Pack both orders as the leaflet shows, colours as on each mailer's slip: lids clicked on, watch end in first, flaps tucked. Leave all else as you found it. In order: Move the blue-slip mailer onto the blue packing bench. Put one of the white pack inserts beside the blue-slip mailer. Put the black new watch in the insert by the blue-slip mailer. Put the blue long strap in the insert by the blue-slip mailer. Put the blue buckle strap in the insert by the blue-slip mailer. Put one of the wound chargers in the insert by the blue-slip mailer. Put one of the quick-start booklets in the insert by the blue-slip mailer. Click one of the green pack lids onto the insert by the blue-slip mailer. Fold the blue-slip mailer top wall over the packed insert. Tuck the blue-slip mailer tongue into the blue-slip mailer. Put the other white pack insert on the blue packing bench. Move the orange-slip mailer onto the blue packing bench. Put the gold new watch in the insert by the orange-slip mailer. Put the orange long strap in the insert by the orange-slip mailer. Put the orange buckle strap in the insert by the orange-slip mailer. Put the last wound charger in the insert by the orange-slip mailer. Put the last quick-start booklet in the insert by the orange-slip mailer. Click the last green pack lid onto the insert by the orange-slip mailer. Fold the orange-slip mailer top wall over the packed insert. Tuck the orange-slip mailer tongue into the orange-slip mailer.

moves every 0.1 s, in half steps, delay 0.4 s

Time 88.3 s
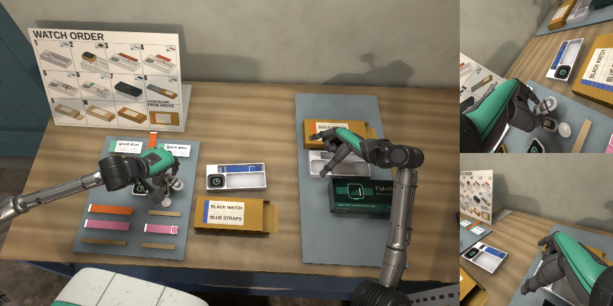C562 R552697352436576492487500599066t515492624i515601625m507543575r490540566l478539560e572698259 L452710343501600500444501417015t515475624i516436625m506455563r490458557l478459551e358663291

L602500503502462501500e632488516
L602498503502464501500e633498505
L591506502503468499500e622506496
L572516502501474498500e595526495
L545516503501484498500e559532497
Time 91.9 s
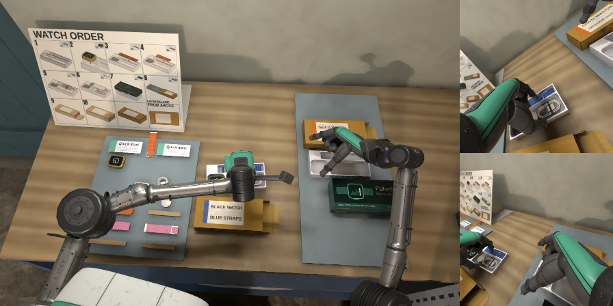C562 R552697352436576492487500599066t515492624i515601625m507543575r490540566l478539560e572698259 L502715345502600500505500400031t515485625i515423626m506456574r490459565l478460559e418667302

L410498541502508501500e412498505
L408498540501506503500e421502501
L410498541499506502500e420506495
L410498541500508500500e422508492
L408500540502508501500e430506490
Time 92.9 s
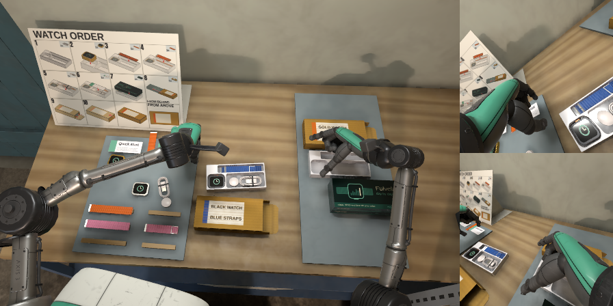C562 R552697352436576492487500599066t515492624i515601625m507543575r490540566l478539560e572698259 L465705362501600501494501400030t515484625i515423626m506456574r490459565l478460559e385665303

L488516505502500501500
hold
hold
hold
hold
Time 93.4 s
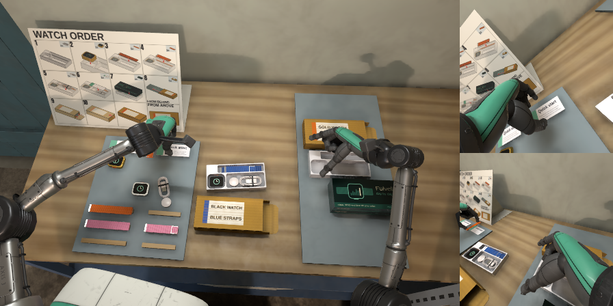C562 R552697352436576492487500599066t515492624i515601625m507543575r490540566l478539560e572698259 L448710370500600500490500400030t515484625i515423626m506456574r490459565l478460559e373669300

L500524500
L499546502501500498500
L499544502e496514500
L500526500
L498518499
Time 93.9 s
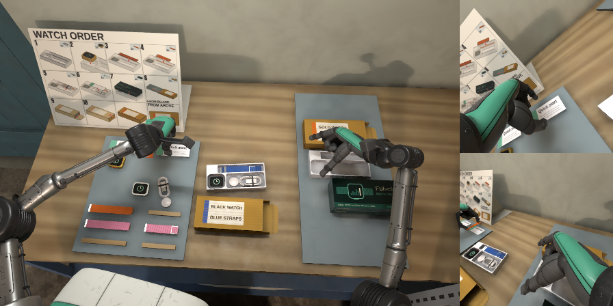C562 R552697352436576492487500599066t515492624i515601625m507543575r490540566l478539560e572698259 L448711370499600501490501400030t515484625i515423626m506456574r490459565l478460559e373669300

L498516499
hold
L500504500
R500500500
hold
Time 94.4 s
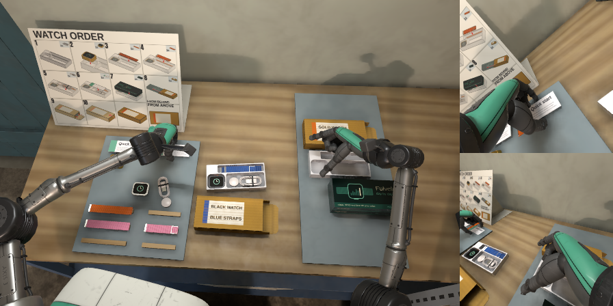C562 R552697352436576492487500599066t515492624i515601625m507543575r490540566l478539560e572698259 L448720370500600502490502400030t515484625i515423626m506456574r490459565l478460559e372672300

L500504500500498500500t501497500i500503500
Lt501495500i500506500
L500504500500500500500
Lt501494500i500506500
Li500506500
Lt501494500i500506500
Lt501497499i500502499
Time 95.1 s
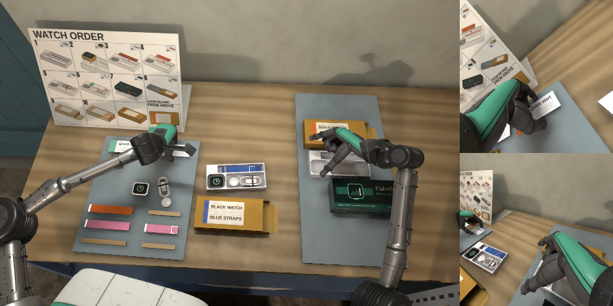C562 R552697352436576492487500599066t515492624i515601625m507543575r490540566l478539560e572698259 L448720370500600501491501400027t514484625i515427626m506456574r490459565l478460559e373673300

Lt501492498i500506498m500500498r500500499l501500499
L500502500t501490498i501507498m500500497r500500497l501500497
L500494500m500500497
L500482500i501507499m500500497r500500497
L504458498m500500497r500500497l500500498
L511444493m500500497l500500498
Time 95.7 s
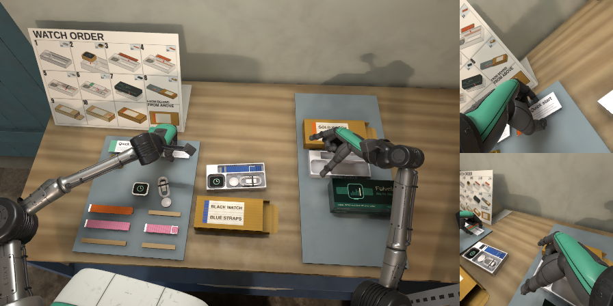C562 R552697352436576492487500599066t515492624i515601625m507543575r490540566l478539560e572698259 L448721370500600501491501400024t514483624i515432625m507456573r490459565l479460559e373673300

L541454480500498500500m500500497r500500497l500500498e527476509
L572474467500496500500e551476515
L588490458499494502500i501508498m500500497r500499498l500499498
L595496455500494500500
L596502453500494500500
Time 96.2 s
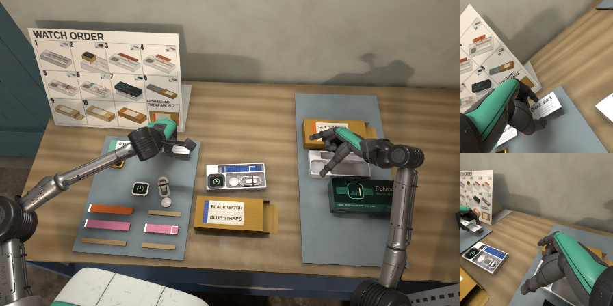C562 R552697352436576492487500599066t515492624i515601625m507543575r490540566l478539560e572698259 L450712369501600501491502400023t514482624i515431626m507456568r490460560l479460555e373670300

L595500455500494500500m500499499r500499499e579490511
L595500455500494500500e582488506
L592500456500494500500e585494500
L589498457500496500500e584496495
L584504458500496500500e581500491
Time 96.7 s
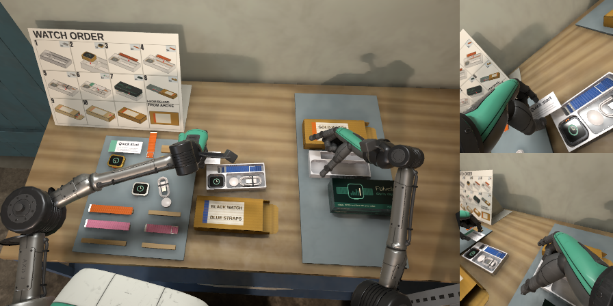C562 R552697352436576492487500599066t515492624i515601625m507543575r490540566l478539560e572698259 L474710357500600501496501400023t515482624i515431625m507456565r490459558l478459552e390667304

L565520468e562508492
L541530480503498499500
L518522492501498498500
hold
hold
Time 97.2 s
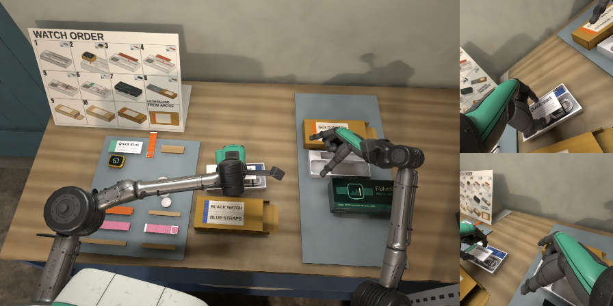C562 R552697352436576492487500599066t515492624i515601625m507543575r490540566l478539560e572698259 L498711346500600501501501400024t515482624i515431625m507455564r490458557l478459552e413665303

hold
L499504502502500501500
L500508504
L501508503
L500508500
